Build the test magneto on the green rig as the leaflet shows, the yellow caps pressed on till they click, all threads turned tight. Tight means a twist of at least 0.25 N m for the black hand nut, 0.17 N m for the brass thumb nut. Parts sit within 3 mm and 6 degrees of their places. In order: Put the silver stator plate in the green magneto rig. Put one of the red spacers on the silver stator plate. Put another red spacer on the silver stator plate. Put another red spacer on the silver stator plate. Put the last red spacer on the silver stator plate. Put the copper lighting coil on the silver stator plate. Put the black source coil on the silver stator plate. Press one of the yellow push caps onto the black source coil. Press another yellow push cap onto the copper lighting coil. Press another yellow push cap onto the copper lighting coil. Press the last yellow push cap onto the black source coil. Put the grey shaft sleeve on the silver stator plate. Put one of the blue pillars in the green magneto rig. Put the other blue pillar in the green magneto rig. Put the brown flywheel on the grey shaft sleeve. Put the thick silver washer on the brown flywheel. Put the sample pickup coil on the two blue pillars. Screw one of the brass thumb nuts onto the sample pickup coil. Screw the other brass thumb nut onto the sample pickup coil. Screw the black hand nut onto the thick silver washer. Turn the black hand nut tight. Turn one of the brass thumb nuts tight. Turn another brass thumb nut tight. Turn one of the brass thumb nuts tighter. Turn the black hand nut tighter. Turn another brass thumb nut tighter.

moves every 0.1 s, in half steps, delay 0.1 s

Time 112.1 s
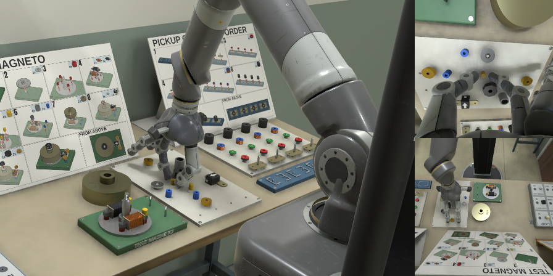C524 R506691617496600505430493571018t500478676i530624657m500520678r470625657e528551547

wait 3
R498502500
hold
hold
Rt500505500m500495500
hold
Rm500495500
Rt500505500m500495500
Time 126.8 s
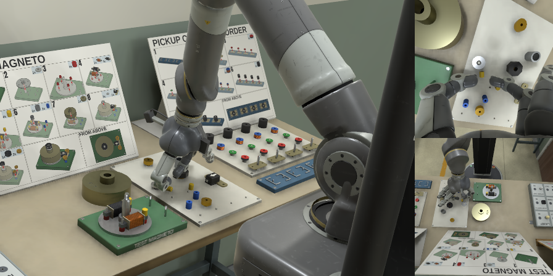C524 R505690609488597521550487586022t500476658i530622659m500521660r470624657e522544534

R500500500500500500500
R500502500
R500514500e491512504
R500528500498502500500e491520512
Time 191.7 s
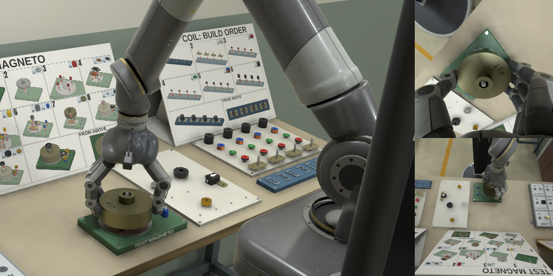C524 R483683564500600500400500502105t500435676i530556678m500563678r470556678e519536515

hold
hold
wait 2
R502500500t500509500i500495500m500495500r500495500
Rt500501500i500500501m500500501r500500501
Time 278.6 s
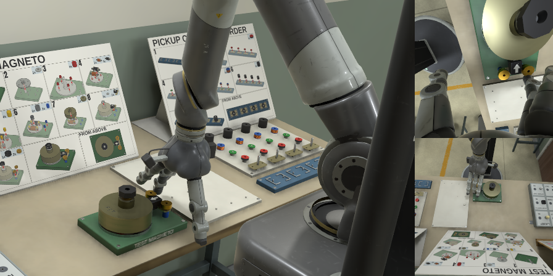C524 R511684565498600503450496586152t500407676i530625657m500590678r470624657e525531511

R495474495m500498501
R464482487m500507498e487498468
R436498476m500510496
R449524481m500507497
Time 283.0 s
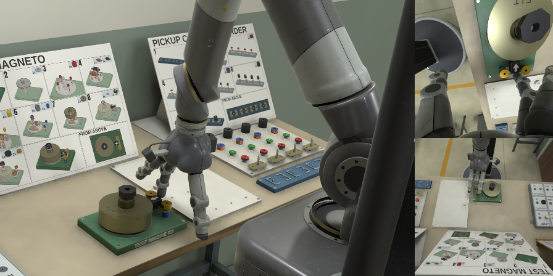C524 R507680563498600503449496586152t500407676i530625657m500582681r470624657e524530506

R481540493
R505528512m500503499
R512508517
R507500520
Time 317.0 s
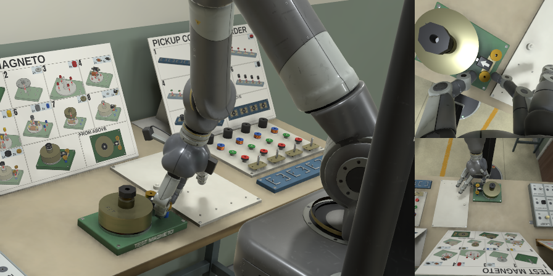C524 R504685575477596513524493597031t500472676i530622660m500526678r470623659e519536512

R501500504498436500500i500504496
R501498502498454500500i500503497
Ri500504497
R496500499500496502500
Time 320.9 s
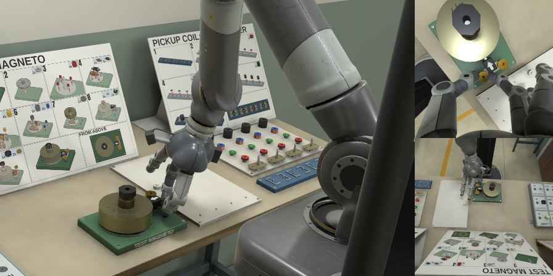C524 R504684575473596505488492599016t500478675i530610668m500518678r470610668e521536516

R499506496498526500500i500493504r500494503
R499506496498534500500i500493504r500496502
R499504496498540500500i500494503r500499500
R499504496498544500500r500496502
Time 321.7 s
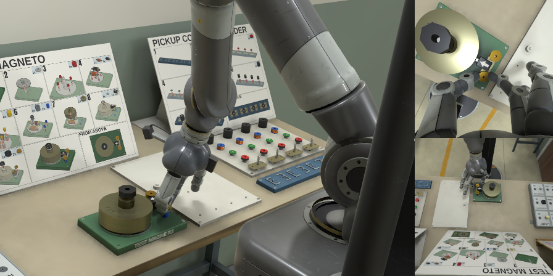C524 R504684575479596518542493590016t500479675i530596675m500518678r470598675e516536506

Rr500497501
R499504498500506500500
hold
hold
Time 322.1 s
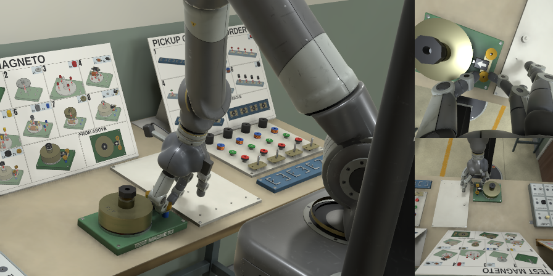C524 R504684575482596520553492585016t500479675i530594676m500518678r470595676e515536505

Rt500513495m500477491
Rt500499500m500499500
Rt500498500m500501500
Rt500497500m500502500
R500502498t500496500m500502499
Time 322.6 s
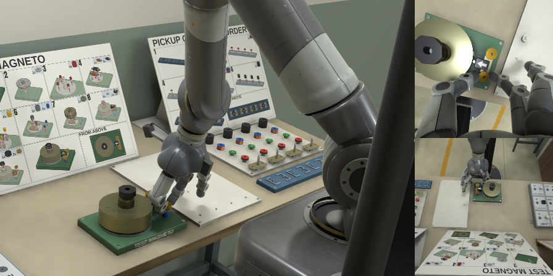C524 R503685574482596520553492585021t500477675i530594676m500522679r470595676e515537505

Rt500495500i500509496m500505499r500509496
Rt500494501i500519490r500519490
Rt500493501i500517490r500520488
R498500501500488500500t500493501i500516489m500500499r500516489
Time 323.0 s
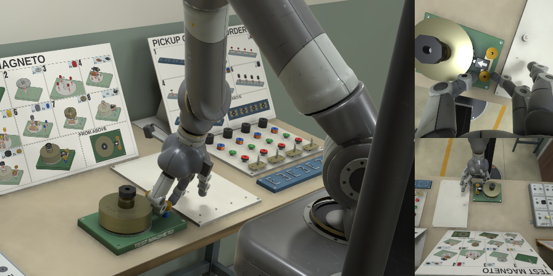C524 R504685574482596520553493584029t500474675i530607670m500526678r470608669e515536505

R498500501500464500500t500493501i500512491m500499500r500512491e509498521
R500500502500444500500r500508493
R503500505500432500500t500500501i500506496
R503500505498430500500t500504500i500504497r500502498
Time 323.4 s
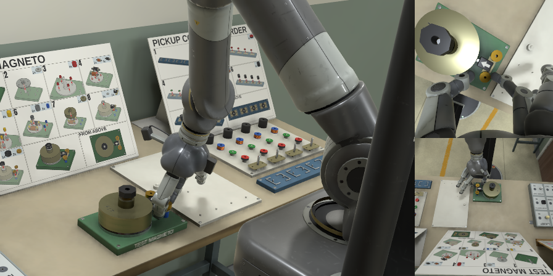C524 R503685574477596514524492597035t500467676i530621660m500526678r470622659e518536512

R503500503498436500500t500505500
R501500502500454502500r500501499
R498500500500480502500i500503497
Rm500497499
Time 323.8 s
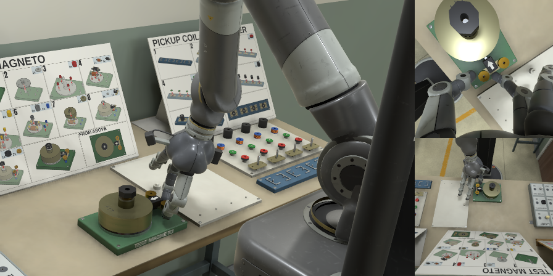C524 R504685575473596503484493598033t500472676i530621660m500528679r470624657e521536518

Rm500496499
hold
Rt500505500i500503497m500498499
hold
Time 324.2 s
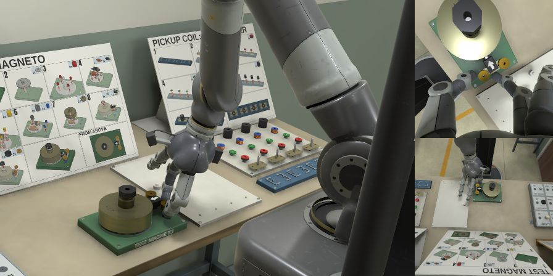C524 R504685575474596503484493598032t500473676i530622660m500528679r470624657e521536518

Rt500506500
Rt500505500m500499500
Rt500501499m500497499
Rt500507497i500502498m500487496r500497503
Rt500516493i500499501m500473490r500495505
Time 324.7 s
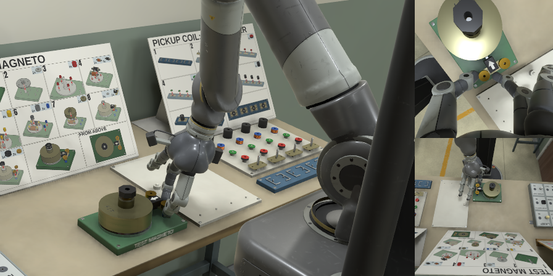C524 R504685575474596503484493598028t500478676i530621661m500529678r470624657e521536518

Rt500525489i500496504m500460482r500493506
Rt500526488i500493505m500458480r500492506
R490498498i500492506r500492506
Rt500523489i500492505r500492506
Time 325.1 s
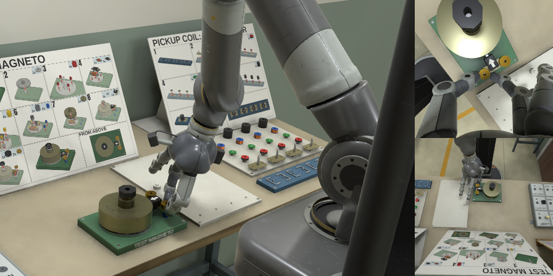C524 R505685575474597503484493598014t500481674i530613666m500519676r470615665e521536518

Rt500524489i500492505m500466483r500492505
Ri500492505r500492505
R484498498500502502500i500492505r500492505
R484498498498508501500i500493504r500492505
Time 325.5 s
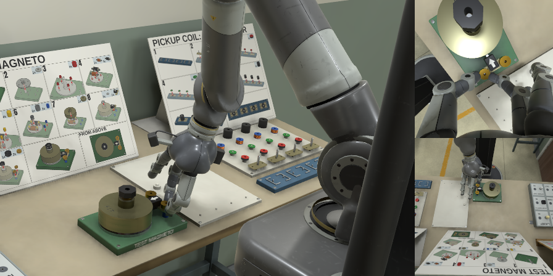C524 R505685575474596503485493599014t500482674i530603673m500519676r470605671e521536518

R484498498500512502500
R484498498500518502500
R484498496500526502500
R484498498500534502500e484500471
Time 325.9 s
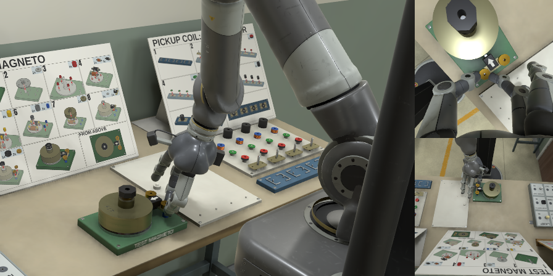C524 R505685575474597506498494600014t500482674i530599675m500519676r470599675e520536516

R484496498500540502500e483502469
R482496498502544500500i500498500
R482498500501550502500
R481496502501552502500i500498501
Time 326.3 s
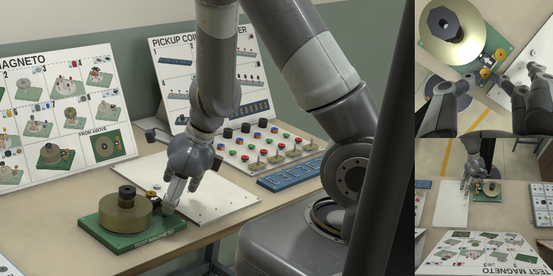C524 R505685574478597513529493595013t500483674i530597675m500519676r470599675e517536510

R481496502501550502500i500497501
R483496504501540502500
hold
hold
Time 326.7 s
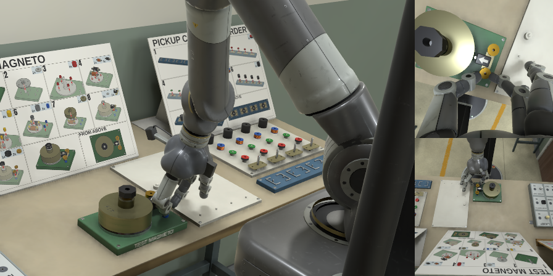C524 R505685573482597519552493585013t500483674i530594676m500520676r470599675e515537505

hold
Rt500512495m500481493
Rt500501500m500499500
Rt500498500m500501500
Rt500498500m500501500
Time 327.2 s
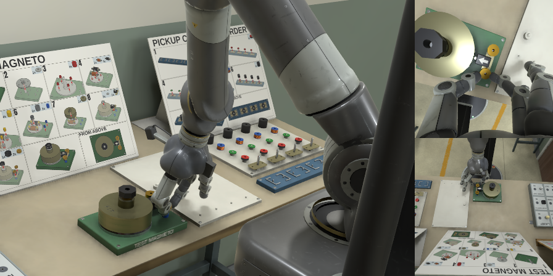C524 R504685573481596519552493585019t500481675i530594676m500523677r470599675e515536505

R492500506500504500500t500498499m500501499
hold
R500500500
hold
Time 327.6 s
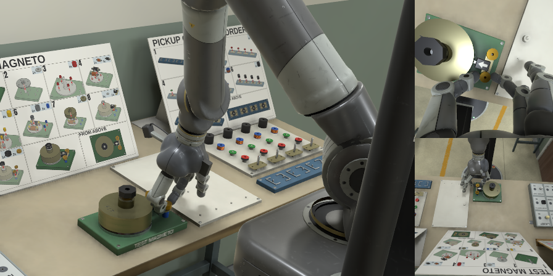C524 R503685574482596519553493584022t500479674i530594676m500525676r470599675e514537505

R500492500m500499500
R500478500
R502468499m500498499
R502466499t500497500i500507497m500499500r500506497
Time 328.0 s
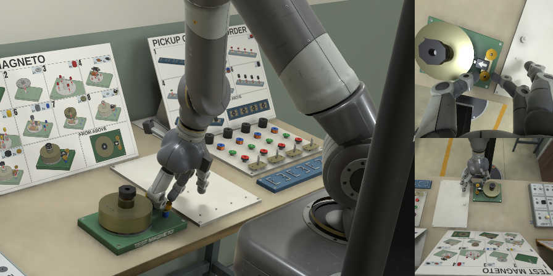C524 R503681574482596519553493584022t500479674i530594676m500524676r470599675e517534502

R500474500t500495501i500519490m500500501r500514491
Ri500520489m500501502r500513491
Rt500496501i500518488m500501501r500512491
Rt500497501i500513490m500501501r500513490
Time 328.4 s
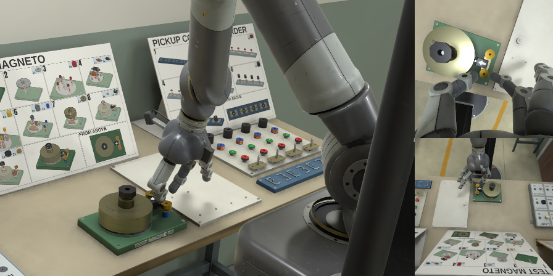C524 R503677574482596519554493584027t500474675i530615665m500524678r470613666e519533500

Ri500509493
R500492500500496500500t500492501m500508501r500507494
R498478500500492500500i500502498m500507500
R492472498499478498500i500501499m500506500
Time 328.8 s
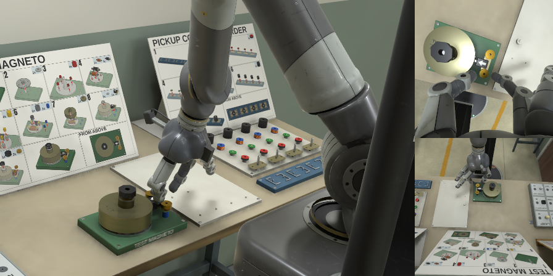C524 R503675574481596519551493586038t500468676i530624658m500530678r470624658e520531500

R483478494497460495500
R477484494496444493500
R473486493496434491500e503500513
R471484491498428491500e500502510
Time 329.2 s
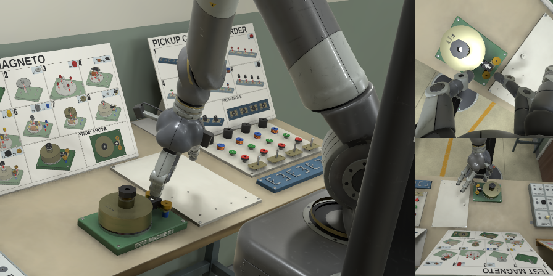C524 R498671572481598509513493599043t500466676i530625657m500532678r470624657e523530501

R470484489498426489500e500500510
R470484489500428490500e502500509
R469486490500428490500
R470486489502428490500
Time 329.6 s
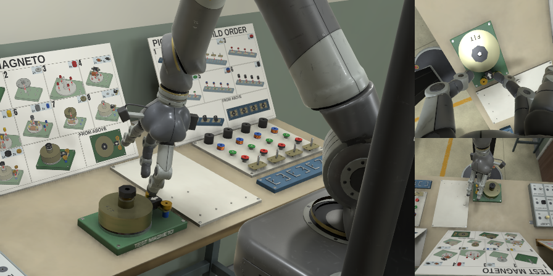C524 R492668570486599500457494590043t500466676i530625657m500532678r470624657e523530503

R470486489504428491500
R470484489506428491500
R470484489506430493500
R470488489508434494500
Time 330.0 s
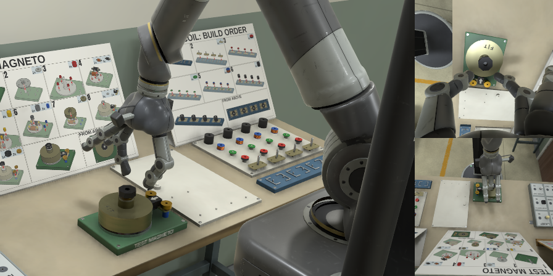C524 R485664567493600498416495554043t500466676i530625657m500532678r470624657e524529503

R474490489507440496500e500500492
R480500491505454497500
R491514496502474499500
R496518499502488500500
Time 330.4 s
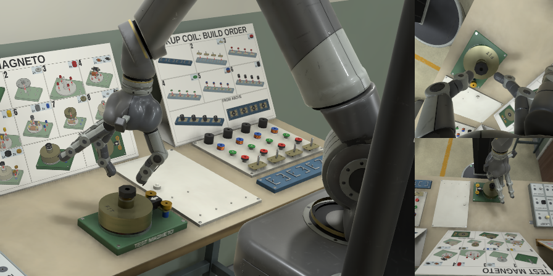C524 R481665565496600500402496521043t500466676i530625657m500532678r470624657e523530503

hold
R500502498
hold
hold
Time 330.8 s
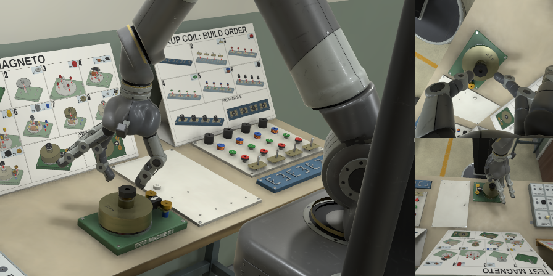C524 R481666565496600501402496519043t500466676i530625657m500532678r470624657e523530503

R500504500500490500500
R502508500500480500500
R504512499500468498500
R504514499500460498500
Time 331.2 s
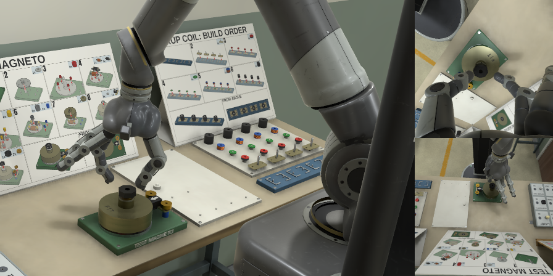C524 R481668565496600500400496505043t500466676i530625657m500532678r470624657e523530505

R503516497500464500500
R504518499500472500500
R502520500500484500500
R500520500
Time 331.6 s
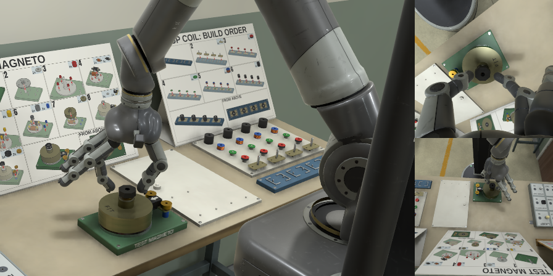C524 R482672565497600500402497483043t500466676i530625657m500532678r470624657e523531508

R500512500
hold
hold
hold
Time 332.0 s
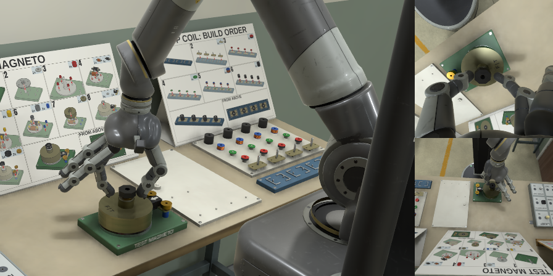C524 R482673565496600500401496483043t500466676i530625657m500532678r470624657e522532509

Rt500505500m500495500
hold
Rt500505500m500495500
Rt500500499m500495500
Rt500499500m500495500
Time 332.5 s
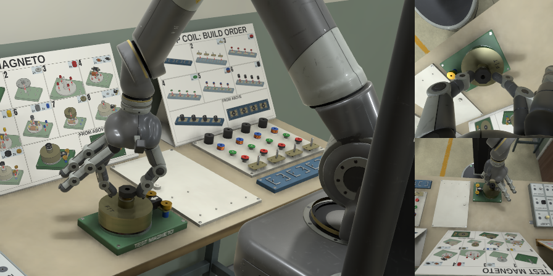C524 R482673565497600500401497483035t500469676i530625657m500527678r470624657e522532509

Rm500495500
Rm500494500
Rt500511497i500497503m500486495r500497503
Rt500521493i500494506m500472487r500494505
Rt500529489i500493506m500461479r500493506
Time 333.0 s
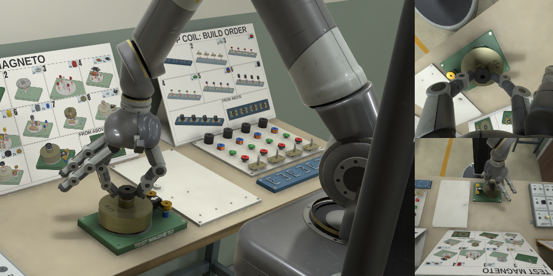C524 R482673565496600500401496483030t500469676i530623658m500522678r470623658e522532509

R502500500500506500500i500492506r500492506
R500500500500528500500t500528489i500492506m500461480r500492506
R500498500500552500500i500492506r500492506e482506479
R500498500500564500500i500492505r500492505
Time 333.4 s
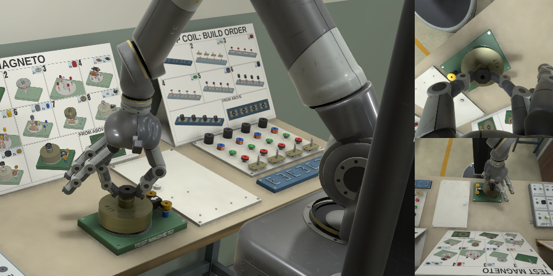C524 R482673565496600500400496498028t500470675i530613666m500522678r470613666e521533507

R500500500500566500500i500492505r500492505
R499498498500566500500i500493504r500492505
R499498498500566500500i500492504r500492505
R499500498500566500500r500492504e477512470
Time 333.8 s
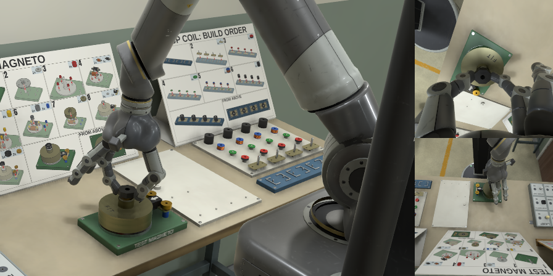C524 R482673565497600502412497547028t500470675i530604672m500522678r470604672e517534502

R499498498500562500500i500494503r500495502
R496498499500538500500i500494503r500497501
Rr500497501
hold
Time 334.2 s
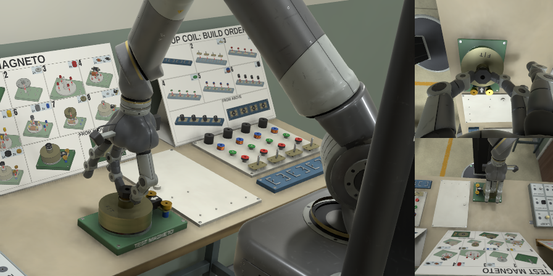C524 R482673565498600503434497575028t500470675i530596676m500522678r470597675e513536498

hold
Rt500515496m500479492r500500501
Rt500499500i500501500m500499500r500501500
Rt500499500m500501500
R497500497t500498500m500502500
Rt500497500m500503500
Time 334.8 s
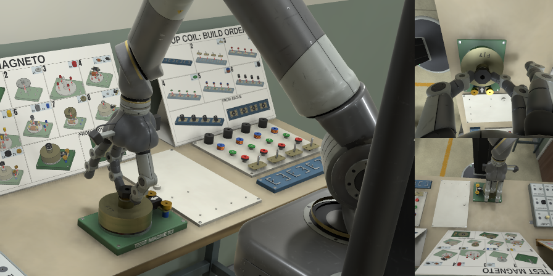C524 R482673565498600503434497575033t500468676i530596676m500524678r470596676e513536498

Rt500495500i500508496m500509500r500508495
Rt500495500i500515491r500517490
Rt500498500i500516490r500517490
Rt500501500i500515490m500502500r500515490
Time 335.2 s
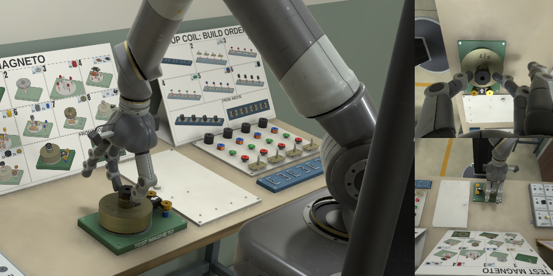C524 R482673565498600503434497575045t500463676i530606671m500532678r470607669e513536498

Rt500502500i500514489r500512491
R500490500i500511491r500510492
R500474500
R500464500500494500500
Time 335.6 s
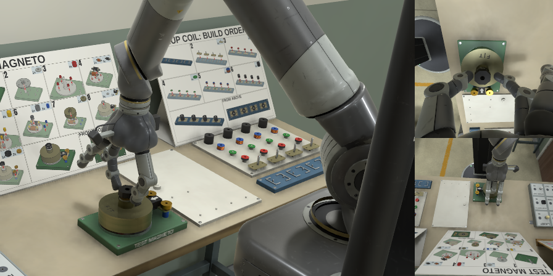C524 R482672565498600503434497575045t500465676i530622659m500533678r470622659e515535497

R502460500500482500500
R500468500500462500500i500501499r500501499
R500484500500442500500
R502498500500436500500e516492520
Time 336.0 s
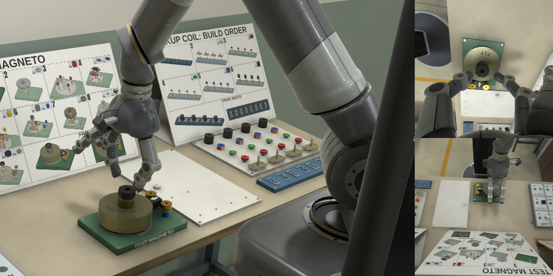C524 R482664565497600502419496559044t500465676i530624657m500533678r470624657e521530498

R500502500500438500500
R500510500500452498500
R500520500500474500500
R500520500500490500500
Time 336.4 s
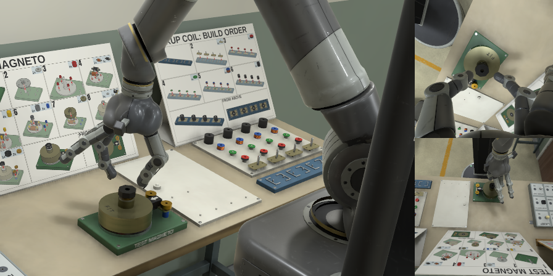C524 R482666565497600501402496522044t500465676i530625657m500533678r470624657e522530502

R500510500500496500500
hold
hold
R502504500500494500500
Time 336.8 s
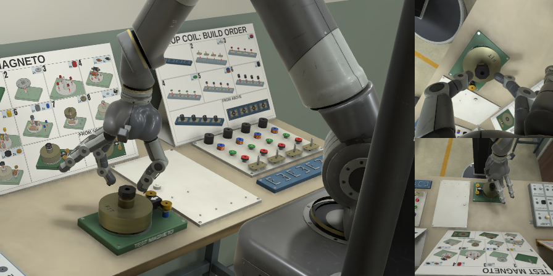C524 R482668565497600501402496519044t500465676i530625657m500533678r470624657e522531503

R502508499500486500500
R502512500500482500500
R502516500500484500500
R502520500
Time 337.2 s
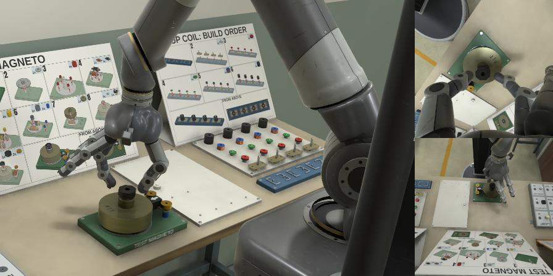C524 R482670564497600500400497508044t500465676i530625657m500533678r470624657e521531505

R500518498
R500510500
hold
R500500500
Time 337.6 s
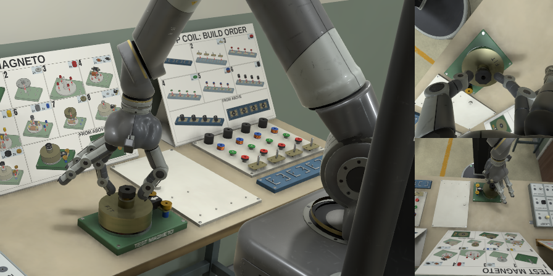C524 R482673564497600500400497507044t500465676i530625657m500533678r470624657e520532506

R500500500
Rt500504500m500495500
Rt500505500m500494500
Rt500505500m500494500
Rt500505500m500494500
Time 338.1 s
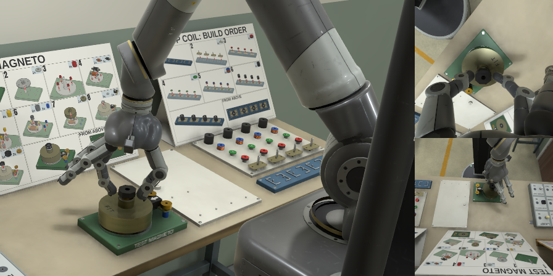C524 R482673564497600500400497507036t500468676i530625657m500528678r470624657e520532506

Rt500505500m500494500
Rt500501500m500499500
Rt500510496i500497503m500484494r500497503
Rt500520492i500494505m500469486r500494505
R500500500500504500500t500528488i500493506m500459479r500493506
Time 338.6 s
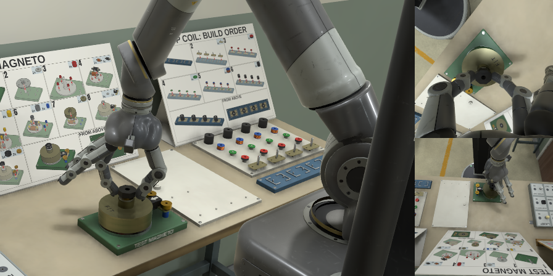C524 R482673564497600500400497507030t500471676i530623658m500524678r470623658e520532506

R500498500500526500500t500527489i500492506r500492506
R500498500500552500500i500492506r500492506
R500498500500564500500i500492506r500492506e480510472
R500498500500566500500i500492505r500492505
